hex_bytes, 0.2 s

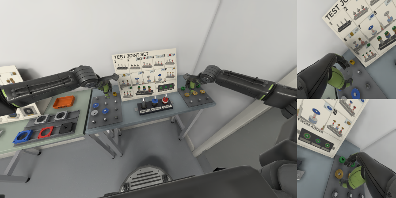R 277 462 499, 1 100 0, 1 0 100, 46, tips 15 16 124, 23 77 125, 6 78 125, -10 40 66, -21 39 60. L -236 417 418, 0 100 1, 16 1 -99, 34, tips 15 -21 124, 24 -70 125, 6 -71 126, -10 -41 62, -21 -40 57. Base. Head -10 48. Camera 1332, 0 75 67, 100 0 0

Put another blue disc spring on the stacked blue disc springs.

7FC80580580080080083C800800800800800800800800800800800800800800800A4D8657BE800803939CC0800800800800800800800800800800800800800800800800800800800800
